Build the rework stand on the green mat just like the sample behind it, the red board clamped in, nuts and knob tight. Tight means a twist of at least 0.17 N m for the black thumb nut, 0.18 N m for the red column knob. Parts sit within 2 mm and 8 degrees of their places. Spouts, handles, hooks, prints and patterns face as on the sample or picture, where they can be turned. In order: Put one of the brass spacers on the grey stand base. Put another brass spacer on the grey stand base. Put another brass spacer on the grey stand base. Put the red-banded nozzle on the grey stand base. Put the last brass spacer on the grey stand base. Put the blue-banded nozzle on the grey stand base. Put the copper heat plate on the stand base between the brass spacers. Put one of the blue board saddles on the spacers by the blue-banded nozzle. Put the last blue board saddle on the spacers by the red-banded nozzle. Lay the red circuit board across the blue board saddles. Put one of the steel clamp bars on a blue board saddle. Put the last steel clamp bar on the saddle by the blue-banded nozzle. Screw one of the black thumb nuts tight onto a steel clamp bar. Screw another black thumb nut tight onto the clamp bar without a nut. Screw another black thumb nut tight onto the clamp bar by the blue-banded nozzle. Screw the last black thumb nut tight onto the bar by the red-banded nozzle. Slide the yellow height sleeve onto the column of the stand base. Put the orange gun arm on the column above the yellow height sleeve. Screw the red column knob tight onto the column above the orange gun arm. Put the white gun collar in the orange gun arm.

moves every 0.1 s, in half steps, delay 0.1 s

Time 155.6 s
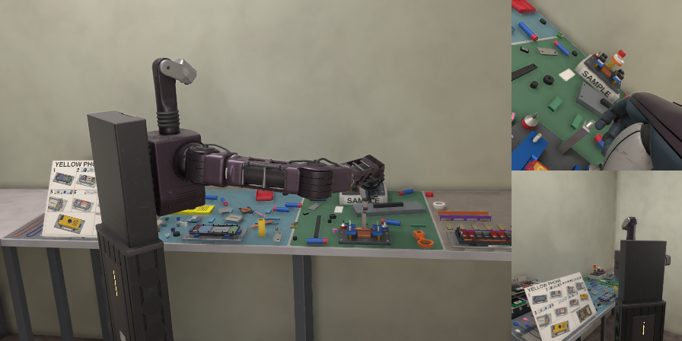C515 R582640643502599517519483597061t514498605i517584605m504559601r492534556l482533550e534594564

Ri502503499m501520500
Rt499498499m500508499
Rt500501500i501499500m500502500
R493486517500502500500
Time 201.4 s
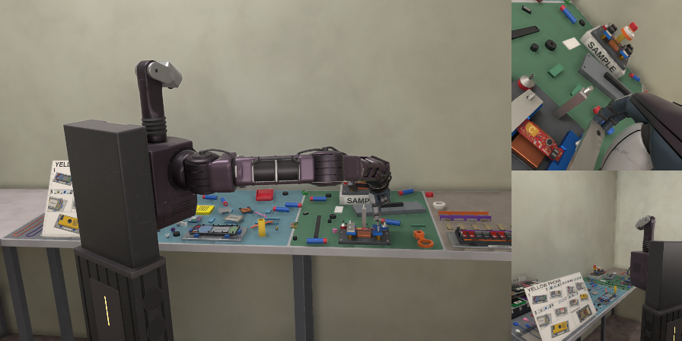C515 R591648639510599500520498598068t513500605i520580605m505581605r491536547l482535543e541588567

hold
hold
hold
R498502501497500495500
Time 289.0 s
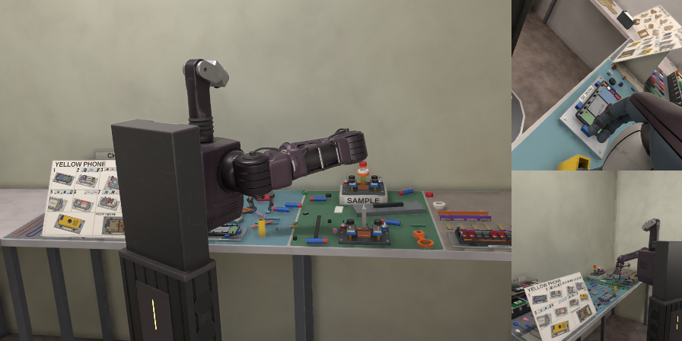C515 R495641654500600500400500499036t512515604i520563605m505564605r491534556l482533549e559585611

R439532506500440500500e443534566
R459542504500450500500e450534551
R480532499502470499500e470522528
Re490504510
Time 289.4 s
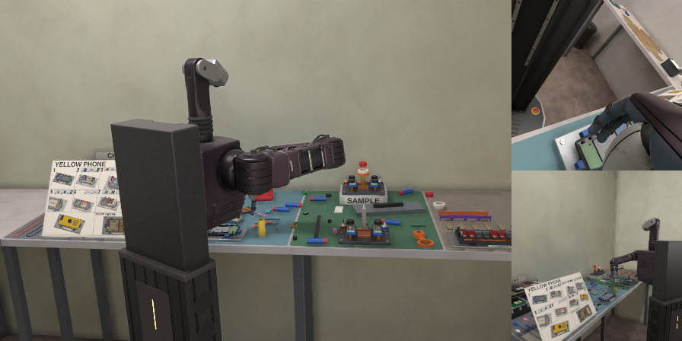C515 R483649655500600499409500459036t512515604i520563605m505564605r491534556l482533549e549592622

R499500498501498502500
hold
hold
hold
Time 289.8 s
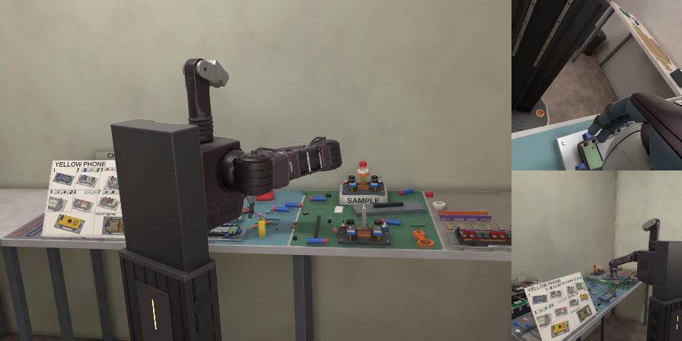C515 R483649655499600500410499457036t512515604i520563605m505564605r491534556l482533549e548592622

hold
R500500500
hold
R500500500
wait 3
B501500502
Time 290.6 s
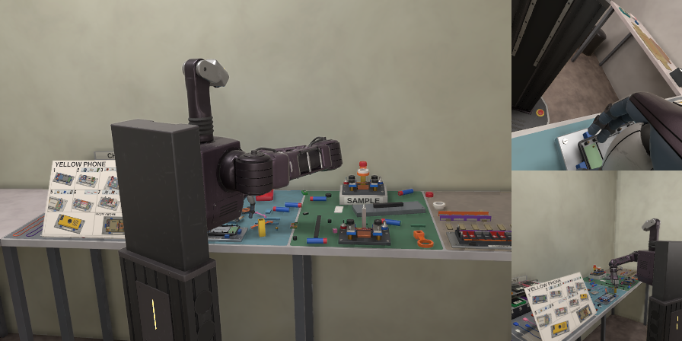C515 R483649655499600500410500457036t512515604i520563605m505564605r491534556l482533549e549592622

B502499508
B504498518
B506497528
B508496537
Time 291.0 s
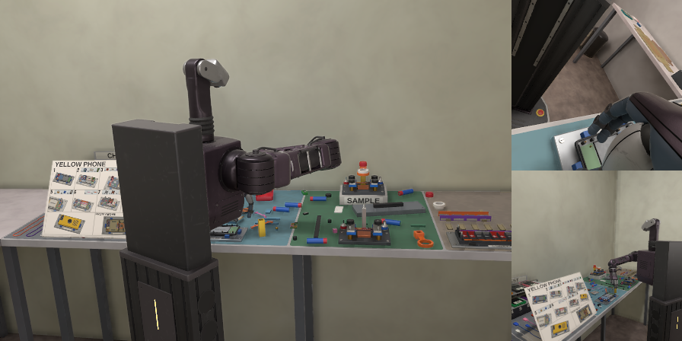C515 R481649657500600500412500453036t512515604i520563605m505564605r491534556l482533549e548592627

B511495546
B513494553
B514493560
B515492566
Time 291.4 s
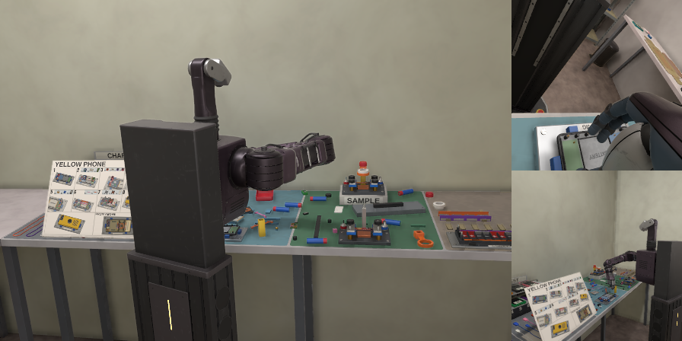C515 R474649663499600500420500440036t512515604i520563605m505564605r491534556l482533549e544592643

B516492572
B518492577
B519492580
B520491582
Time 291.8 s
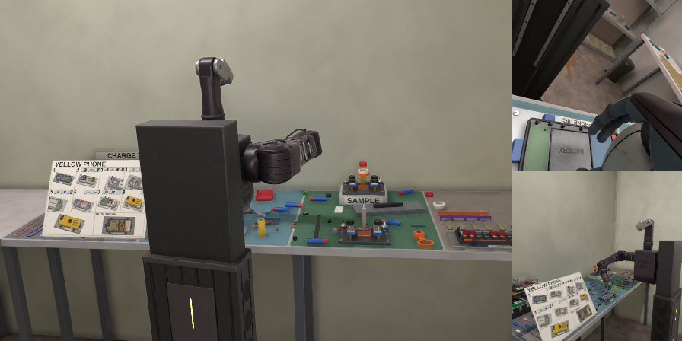C515 R462649668500600500435500424036t512515604i520563605m505564605r491534556l482533549e535592665

B519491583
R499500498502500499500 B519492582
B519492582
B519492579
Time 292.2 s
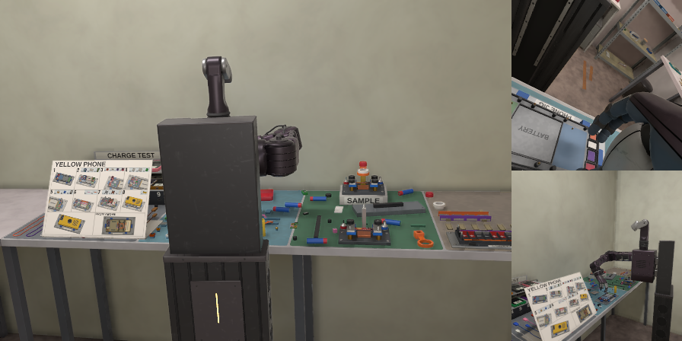C515 R447649672500600501456500410036t512515604i520563605m505564605r491534556l482533549e518592686

B517492575
B516492570
B515493565
B514494558
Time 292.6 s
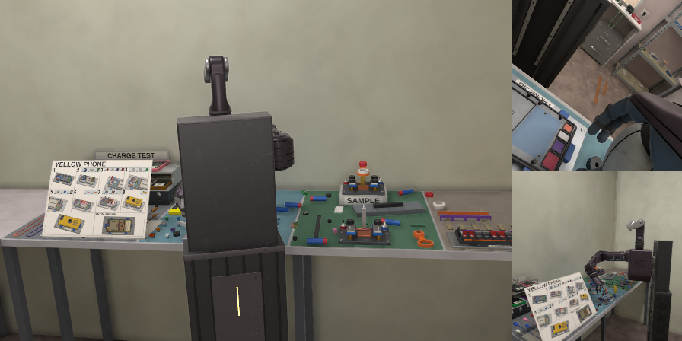C515 R434649671500600500476500403036t512515604i520563605m505564605r491534556l482533549e501592701

B512494551
B510495543
B508496535
B505497525
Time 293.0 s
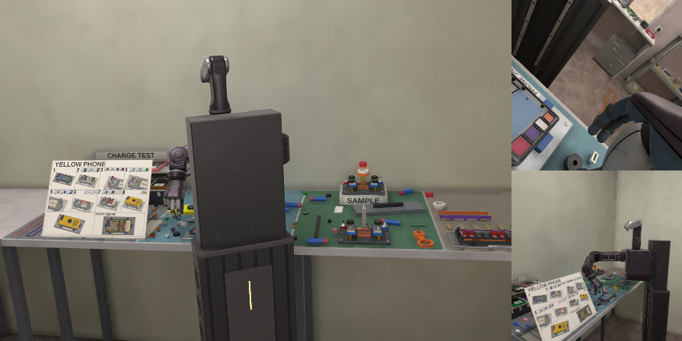C515 R426649670500600500489500401036t512515604i520563605m505564605r491534556l482533549e488592708

B503498515
B502499507
hold
hold
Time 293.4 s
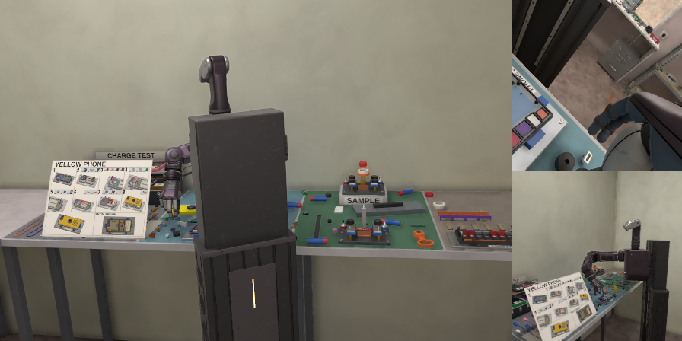C515 R424649670500600500492500400036t512515604i520563605m505564605r491534556l482533549e485592710

hold
hold
R495520493
R493542490
R494548492
